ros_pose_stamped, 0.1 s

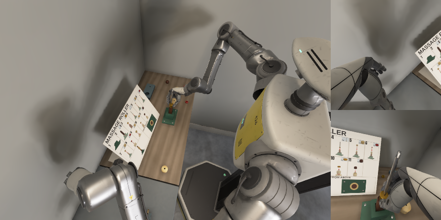R 510 -223 149, 11 34 -93, 95 -32 0, 20, tips 15 30 134, 26 67 135, 7 66 135, -11 47 61. L 582 398 340, 0 0 -100, -100 0 0, 104, tips 9 10 133, 25 -112 135, 7 -113 135, -11 -113 131. Base. Camera 304 431 982, 21 -56 -80, -92 -40 4
right_pose: {position: {x: 0.5101, y: -0.2231, z: 0.1485}, orientation: {x: -0.799, y: -0.574, z: -0.147, w: 0.105}}
right_gripper: {position: 0.0201}
right_thumb: {thumb_x: 0.0152, thumb_y: 0.0304, thumb_z: 0.1343}
right_index: {index_x: 0.0256, index_y: 0.0668, index_z: 0.1354}
right_middle: {middle_x: 0.0071, middle_y: 0.0665, middle_z: 0.1354}
right_ring: {ring_x: -0.0107, ring_y: 0.0466, ring_z: 0.0605}
left_pose: {position: {x: 0.5819, y: 0.3977, z: 0.3395}, orientation: {x: 0.707, y: -0.707, z: 0.000, w: 0.001}}
left_gripper: {position: 0.1037}
left_thumb: {thumb_x: 0.0088, thumb_y: 0.0099, thumb_z: 0.1331}
left_index: {index_x: 0.0249, index_y: -0.1125, index_z: 0.1348}
left_middle: {middle_x: 0.0065, middle_y: -0.1126, middle_z: 0.1353}
left_ring: {ring_x: -0.0113, ring_y: -0.1132, ring_z: 0.1313}
base: {forward: 0.0000, left: 0.0000, turn_left: 0.000}

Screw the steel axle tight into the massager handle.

right_pose: {position: {x: 0.5109, y: -0.2226, z: 0.1478}, orientation: {x: -0.711, y: -0.680, z: -0.130, w: 0.125}}
right_gripper: {position: 0.0207}
right_thumb: {thumb_x: 0.0154, thumb_y: 0.0305, thumb_z: 0.1343}
right_index: {index_x: 0.0257, index_y: 0.0676, index_z: 0.1353}
right_middle: {middle_x: 0.0071, middle_y: 0.0674, middle_z: 0.1353}
right_ring: {ring_x: -0.0107, ring_y: 0.0466, ring_z: 0.0606}
left_pose: {position: {x: 0.5818, y: 0.3977, z: 0.3396}, orientation: {x: 0.707, y: -0.707, z: 0.000, w: 0.002}}
base: {forward: 0.0001, left: 0.0001, turn_left: 0.000}
